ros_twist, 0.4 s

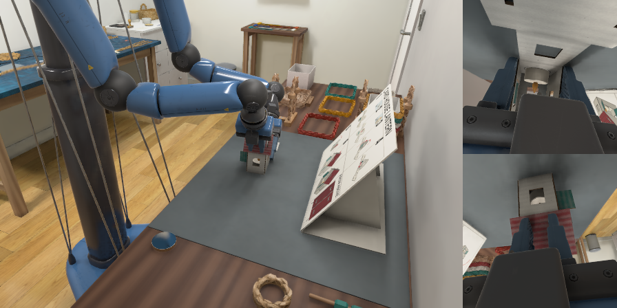R 486 65 100, -7 49 -87, -99 -14 0, 22. L 472 162 18, 10 -70 -71, 99 14 0, 58. Base. Camera 755 -755 568, -34 80 -50, 92 40 2

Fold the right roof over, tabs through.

right_twist: {linear: {x: -0.001, y: 0.013, z: -0.019}, angular: {x: 0.00, y: 0.00, z: 0.00}}
right_gripper: {position: 0.022}
left_twist: {linear: {x: 0.000, y: 0.000, z: 0.000}, angular: {x: 0.00, y: 0.00, z: 0.00}}
left_gripper: {position: 0.057}
cmd_vel: {linear: {x: 0.000, y: 0.000}, angular: {z: 0.000}}
